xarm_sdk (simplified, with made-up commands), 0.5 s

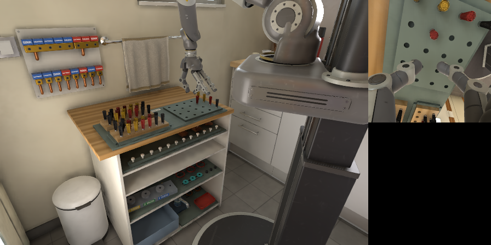R 479 -382 116, -5 2 -100, -97 24 5, 25, tips 0 -26 176, 30 125 157, 0 23 178, -30 122 160. Base. Camera 63 660 485, 36 -82 -45, -91 -40 1
arm.set_servo_cartesian([478.7, -381.5, 116.2, 177.1, 0.2, -103.6])
arm.set_gripper_position(141)
arm.move_thumb(0.0, -25.5, 176.1)
arm.move_index(30.3, 124.5, 157.0)
arm.move_middle(0.0, 23.0, 178.1)
arm.move_ring(-30.3, 121.9, 159.5)
base.move(0.0, 0.0, 0.0)

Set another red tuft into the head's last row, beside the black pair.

arm.set_servo_cartesian([459.7, -426.0, 99.9, 177.2, -0.1, -103.7])
arm.move_thumb(0.0, -25.8, 175.8)
arm.move_index(30.3, 123.8, 157.4)
arm.move_middle(0.0, 22.5, 178.0)
arm.move_ring(-30.3, 125.9, 155.6)
